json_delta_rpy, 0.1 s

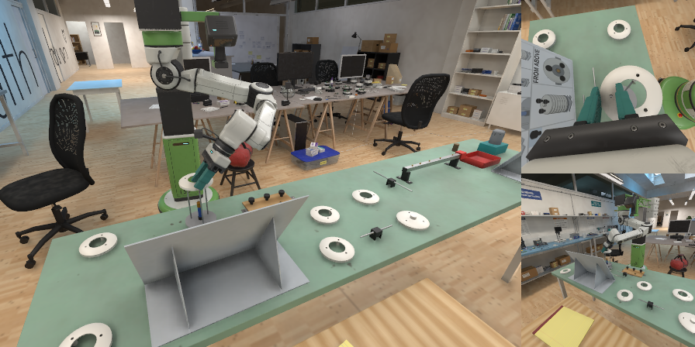R 747 58 209, 5 -64 -77, -98 -17 8, 28. Base. Camera 1509 46 616, -86 24 -45, 27 96 0

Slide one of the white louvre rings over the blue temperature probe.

{"arm": {"position": {"x": 0.1, "y": 0.0, "z": -2.4}, "grip": 0.00}}
